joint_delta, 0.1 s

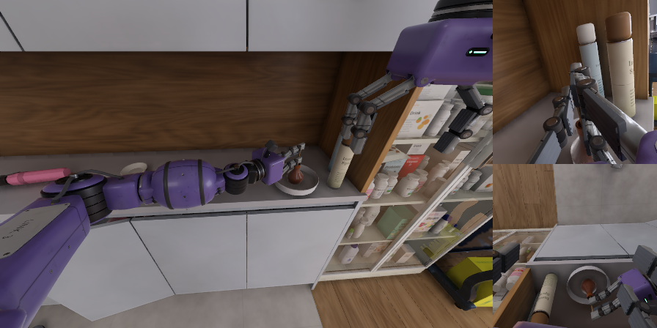R joints 152 84 -89 108 -59 102 -122, 501 -186 300, 0 0 -100, 0 100 0, 128. L joints 86 58 -63 106 -27 -21 -79, 729 -67 145, 71 -71 0, -71 -71 0, 4. Torso joints 364. Camera 209 16 436, 81 15 -56, 18 -98 0

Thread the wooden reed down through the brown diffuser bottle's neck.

L500500500500500500500534
